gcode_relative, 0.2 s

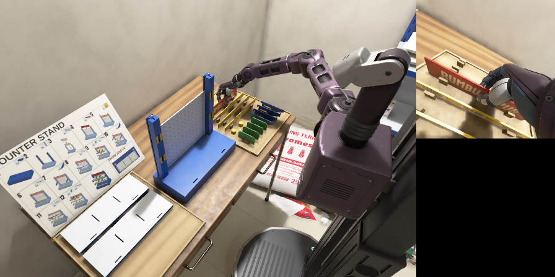R 539 -438 54, 6 27 -96, 97 -25 -1, 15, tips 13 25 105, 20 53 105, 5 52 105, -8 33 55, -17 33 50. Base. Camera 172 545 873, 29 -64 -72, -91 -41 0

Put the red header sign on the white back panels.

G91 G1 X0.5 Y0.1 Z-1.0 A0.0 B0.0 C0.0 S15.1
